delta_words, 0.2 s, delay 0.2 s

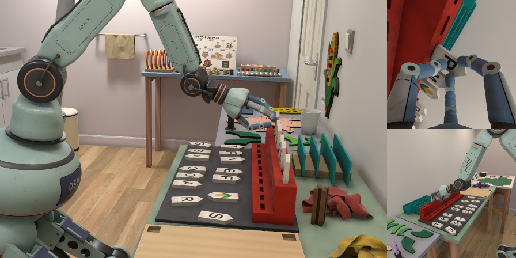R 236 318 1242, 90 41 -11, 41 -91 -8, 23, tips 0 -16 144, 19 8 146, -20 8 146. Base. Camera 1204, 1 27 96, 100 -2 0

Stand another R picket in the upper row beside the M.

R down 11 close 15t500500500i492499497m508499497 B500500500
